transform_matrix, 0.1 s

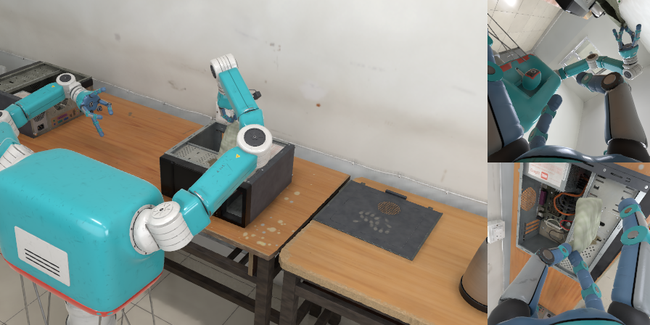R 588 -113 335, 36 6 -93, -85 43 -30, 0, tips 0 -4 125, 75 0 122, 0 8 125, -75 0 122. L 454 331 273, -13 -97 -21, 99 -13 0, 30, tips 0 22 123, 96 0 108, 0 -21 123, -96 0 108. Camera -761 -968 1137, 73 44 -52, 53 -85 3
right matrix: -0.382 -0.851 0.361 0.588 -0.902 0.428 0.056 -0.113 -0.202 -0.305 -0.931 0.335; gripper: 0.000; thumb: 0.000 -0.004 0.125; index: 0.075 0.000 0.122; middle: 0.000 0.008 0.125; ring: -0.075 0.000 0.122
left matrix: 0.028 0.991 -0.131 0.454 0.208 -0.134 -0.969 0.331 -0.978 0.000 -0.210 0.273; gripper: 0.030; thumb: 0.000 0.022 0.123; index: 0.096 0.000 0.108; middle: 0.000 -0.021 0.123; ring: -0.096 0.000 0.108

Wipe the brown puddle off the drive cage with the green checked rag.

right matrix: -0.372 -0.852 0.368 0.589 -0.905 0.422 0.061 -0.112 -0.207 -0.310 -0.928 0.336; thumb: 0.000 0.007 0.119; index: 0.076 0.000 0.122; middle: 0.000 -0.009 0.115
left matrix: 0.027 0.991 -0.131 0.454 0.208 -0.134 -0.969 0.331 -0.978 -0.001 -0.210 0.272; thumb: 0.000 0.022 0.124; middle: 0.000 -0.022 0.124
